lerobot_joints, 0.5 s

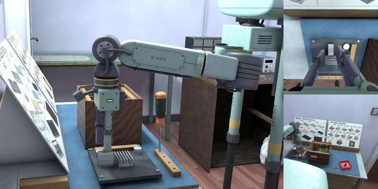R joints -70 100 84 84 81 97 -17, 732 265 102, 0 0 -100, 4 -100 0, 34. Torso joints 611. Base. Camera 869 1120 441, -25 -94 -24, -97 25 4
{"j1.pos": -70.2, "j2.pos": 100.2, "j3.pos": 83.8, "j4.pos": 83.7, "j5.pos": 80.7, "j6.pos": 97.3, "j7.pos": -16.7, "grip.pos": 28, "t1.pos": 611.3, "forward.pos": 0.0, "left.pos": 0.0, "turn_left.pos": 0.0}

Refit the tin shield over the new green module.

{"j1.pos": -70.4, "j2.pos": 97.8, "j3.pos": 86.1, "j4.pos": 85.1, "j5.pos": 82.8, "j6.pos": 94.6, "j7.pos": -17.3, "grip.pos": 26, "t1.pos": 611.4, "forward.pos": -0.1, "left.pos": 0.1, "turn_left.pos": 0.0}
